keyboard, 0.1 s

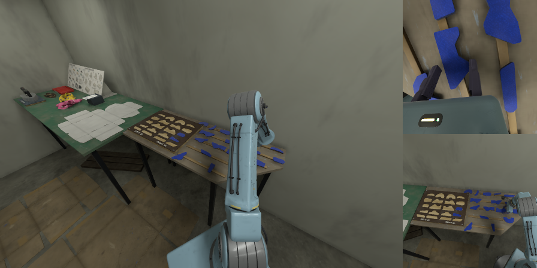R 238 596 592, -41 87 28, 58 1 82, 57. Head -26 38. Camera 620, 0 62 79, 100 0 0

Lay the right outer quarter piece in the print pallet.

> i1 x11
